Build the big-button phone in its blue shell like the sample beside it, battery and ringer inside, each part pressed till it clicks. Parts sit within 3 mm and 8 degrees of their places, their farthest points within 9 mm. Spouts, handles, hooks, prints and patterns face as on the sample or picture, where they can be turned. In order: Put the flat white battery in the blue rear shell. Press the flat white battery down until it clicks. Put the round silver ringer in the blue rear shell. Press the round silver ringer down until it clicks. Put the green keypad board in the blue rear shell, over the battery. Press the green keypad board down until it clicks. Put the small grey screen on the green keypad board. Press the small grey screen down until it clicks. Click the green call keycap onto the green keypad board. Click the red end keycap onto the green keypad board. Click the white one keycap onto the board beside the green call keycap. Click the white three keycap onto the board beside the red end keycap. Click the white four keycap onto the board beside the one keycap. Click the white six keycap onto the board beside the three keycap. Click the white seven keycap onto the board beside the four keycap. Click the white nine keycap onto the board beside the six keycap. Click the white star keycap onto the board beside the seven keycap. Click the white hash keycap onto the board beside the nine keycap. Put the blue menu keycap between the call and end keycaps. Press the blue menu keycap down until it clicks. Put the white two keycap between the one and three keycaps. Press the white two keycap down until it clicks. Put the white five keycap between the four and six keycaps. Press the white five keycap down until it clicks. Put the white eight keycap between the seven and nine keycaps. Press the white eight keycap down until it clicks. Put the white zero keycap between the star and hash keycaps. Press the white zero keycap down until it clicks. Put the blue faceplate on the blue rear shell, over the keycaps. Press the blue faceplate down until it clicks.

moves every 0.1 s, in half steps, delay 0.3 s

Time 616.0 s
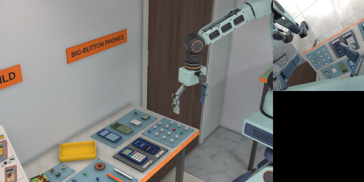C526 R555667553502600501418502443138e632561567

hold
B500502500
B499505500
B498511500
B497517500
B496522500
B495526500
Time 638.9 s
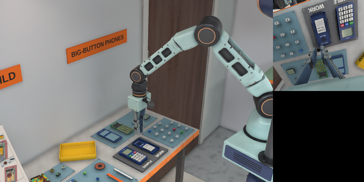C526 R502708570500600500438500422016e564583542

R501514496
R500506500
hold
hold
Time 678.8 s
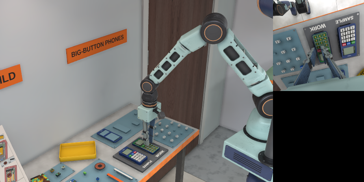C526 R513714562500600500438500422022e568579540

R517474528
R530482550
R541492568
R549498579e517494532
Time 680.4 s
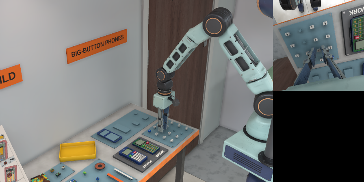C526 R531715591500600500438500421022e574578555

hold
R500500500500500500478
hold
hold
hold
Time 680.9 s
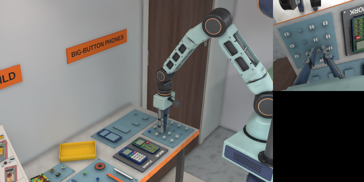C526 R531715591500600500438500421022e574578555

hold
hold
R500490500
R498474498
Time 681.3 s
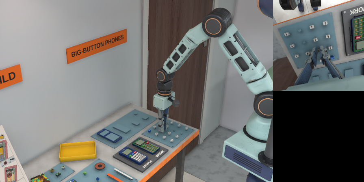C526 R531715591500600500438500421012e574578555

R494464489
R486466474
R474478454
R463490433
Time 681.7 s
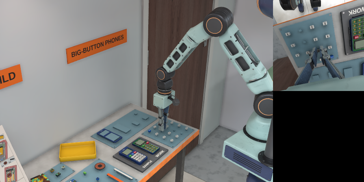C526 R530712590500600500438499422012e576575553

R457498422
R454500418
R454502418
R455502420
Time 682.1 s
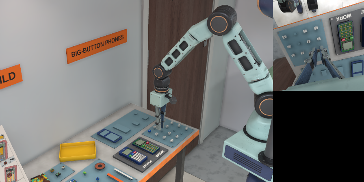C526 R524708579500600500438500421012e575574546

R460504427
R468508440
R479512459
R486514476
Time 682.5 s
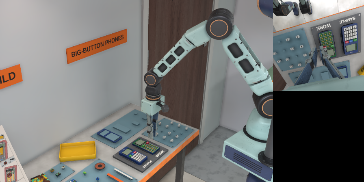C526 R514708561500600500438500421012e571576538

R494512489
R497508496
R500504500
hold
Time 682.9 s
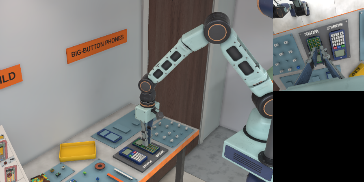C526 R510711553500600500438500421012e569578536

hold
hold
R500504500
R500508500
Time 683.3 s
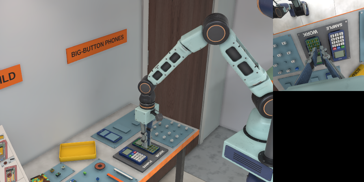C526 R510711553500600500438500421012e568578536

R500512500
R502512500
R502516500
R502518498
R502526498
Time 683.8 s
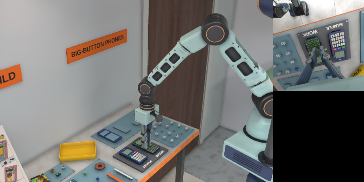C526 R510713553500600500438500421012e567579536

R502534498
R502536500
hold
R502520500
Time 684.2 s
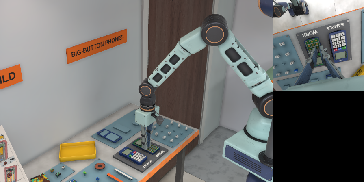C526 R510714553499600500438499422012e567580536

R500506500
R500502500
hold
hold
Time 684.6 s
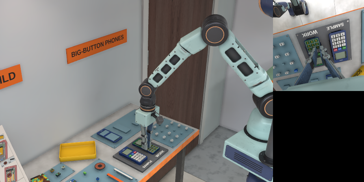C526 R510714553499600500438499421012e567580536

R500502500500500500510
hold
hold
hold
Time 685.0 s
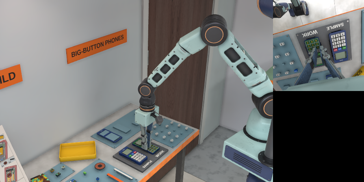C526 R510714553500600500438500421013e567580536

R502494502
R502480502
R504470510
R512472526
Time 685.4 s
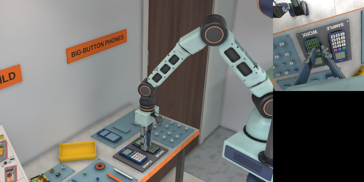C526 R510714553500600500438500421022e567579536

R522480549
R533492568
R537498579
R540500583
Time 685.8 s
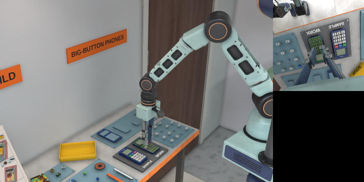C526 R513708559500600500438500421022e571576538

R534504573e504500528
R528514558
R519522540
R512526524
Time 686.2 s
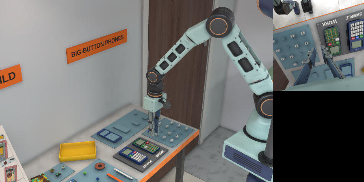C526 R521708576499600499438499422022e574575546

R506524511
R503522504
R500516500
R500508500
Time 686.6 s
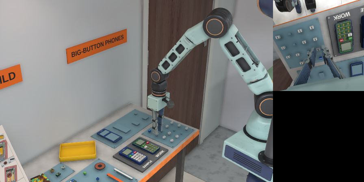C526 R524713582500600499438499422022e572577550

R500502500
R500502500
hold
hold
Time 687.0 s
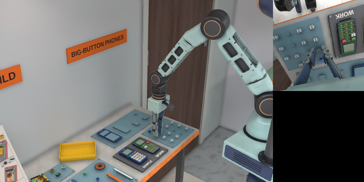C526 R524715582500600500438499421022e571578550

hold
R500500500500500500478
hold
hold
hold
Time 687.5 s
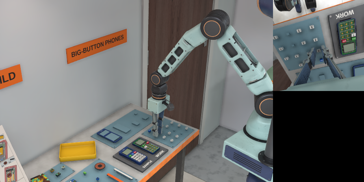C526 R524715582500600500438499421021e571578550

hold
hold
R500490500
R500474498
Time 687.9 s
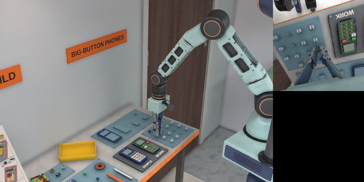C526 R524715582500600500438499421012e571578550

R496464486
R489466469
R479478447
R469490424
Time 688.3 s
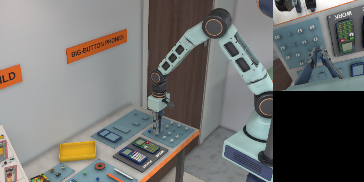C526 R523711581499600500438499421012e573576549

R467500420
R473508433
R482514454
R490514473
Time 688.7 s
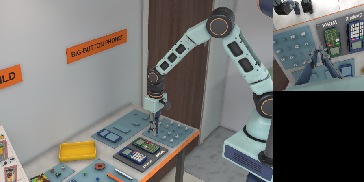C526 R518708567500600500438500421012e573575541

R493512485
R497508494
hold
hold
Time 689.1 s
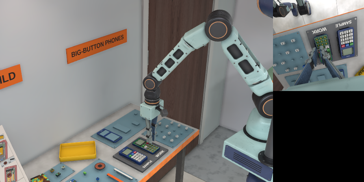C526 R515711560500600500438500421012e571576538

hold
hold
R500506502
R500510502
R500512500
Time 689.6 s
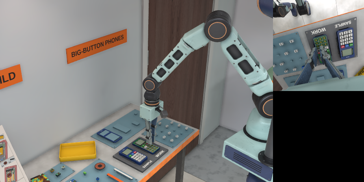C526 R515711559500600500438500421012e571577538

R500510500
R500514500
R502518500
R502524500
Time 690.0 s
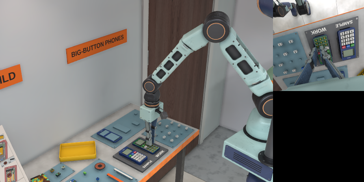C526 R515713560500600500438500421012e570577539

R502532500500500498500
R502534500
hold
R502520500
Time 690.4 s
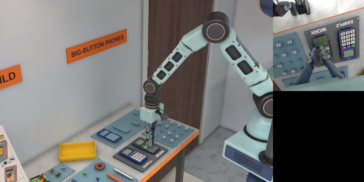C526 R515714560499600500438499422012e569578539

R502504500
R502502500
hold
hold
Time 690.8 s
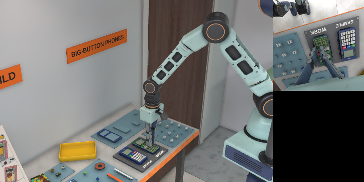C526 R515714560500600500438499421012e569578539

R500502500500500498510
hold
hold
R500502500
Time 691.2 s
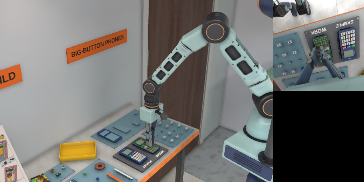C526 R515714560500600499438500421014e569578539

R500494500
R500480500
R508470509
R522470523
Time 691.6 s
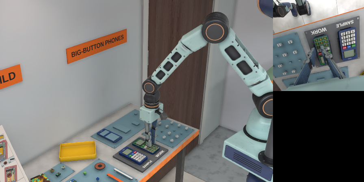C526 R515714560500600499438500421022e569578539

R541480540
R556492556
R566498568
R570500572
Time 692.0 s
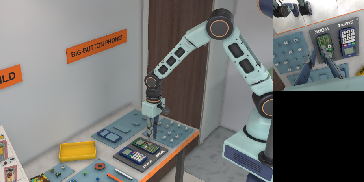C526 R520708564500600499438500421022e574574541

R561504561
R548514549
R532522533
R520526521
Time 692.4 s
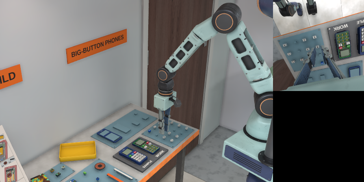C526 R534708579500600499438499421022e581571548

R510526511
R505522503
R502514500
R500508498
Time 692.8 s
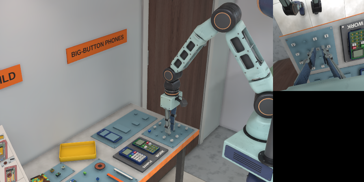C526 R539713584500600499438500421022e580573552

hold
hold
hold
R500500500500500502478
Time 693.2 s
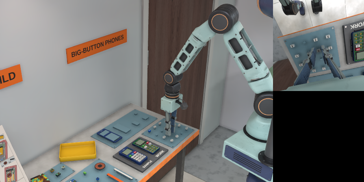C526 R539715584500600499438500421022e578574553

hold
hold
hold
hold
hold
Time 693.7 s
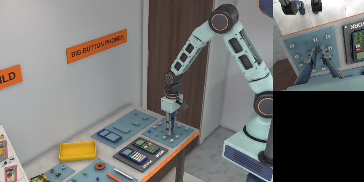C526 R539715584500600500438499421013e579573553

R500498500
R500482500
R498466498
R487464484
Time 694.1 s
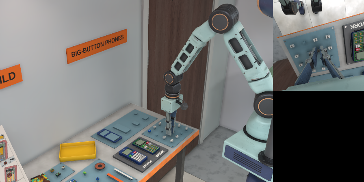C526 R539715584500600500438499421012e579573553

R475472468
R459484450
R447496436e478508461
R442502428
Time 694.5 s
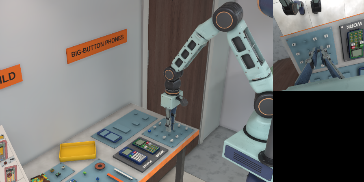C526 R537709581499600500438499422012e582570549

R442502428
R444500430
R446502432
R454504443
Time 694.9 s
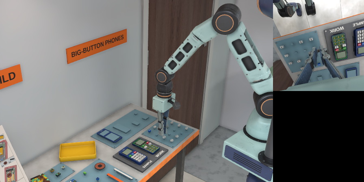C526 R526708568500600500438500421012e577572540

R464510455
R477512473
R488514486
R493510495
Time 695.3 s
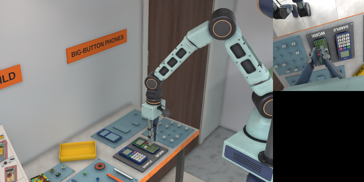C526 R515708554500600500438500421012e572575535

R498506498
hold
hold
hold
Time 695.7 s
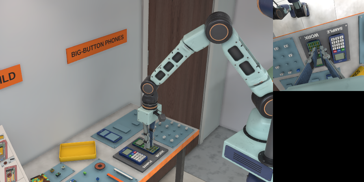C526 R512711551500600500438499421012e570577534

R502504500
R502510500
R500512500
R500512500
R500514500
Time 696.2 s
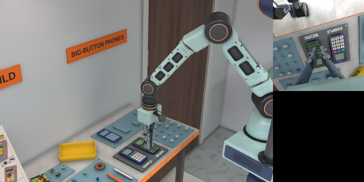C526 R513712551500600500438499421012e570577534

R502518500
R502524500500500498500
R502532500
R504534497
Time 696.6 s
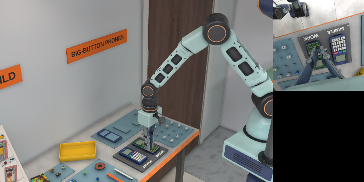C526 R513714551499600500438499421012e568578535

hold
R502520500
R502506500
R502502500
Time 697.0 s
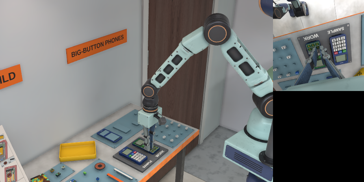C526 R513714551499600500438499422012e568578534

hold
hold
R500502500
R500502500500500500510
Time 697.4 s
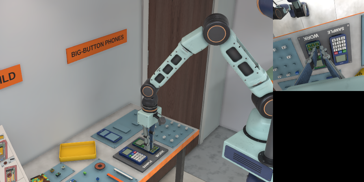C526 R513714551500600500438500421012e568578535

hold
hold
hold
R502492502
R502478502
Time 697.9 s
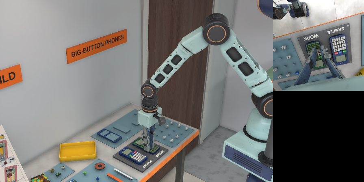C526 R512714551500600500438500421022e568578535

R506470509
R516474522
R531482540
R546492557
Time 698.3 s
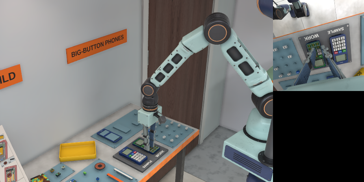C526 R513711551500600500438500421022e571576535

R553498566
R558500570
R551504563
R540514548
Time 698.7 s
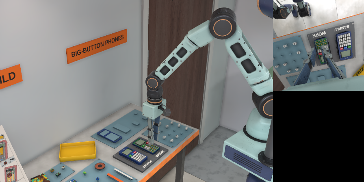C526 R521708561500600500438499421022e576573540

R526522534
R515526520
R508526509
R503522504
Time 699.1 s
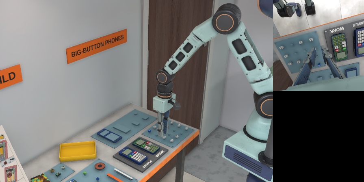C526 R531710573499600499438499421022e579572546

R500514502
R500508500
R500504500
hold
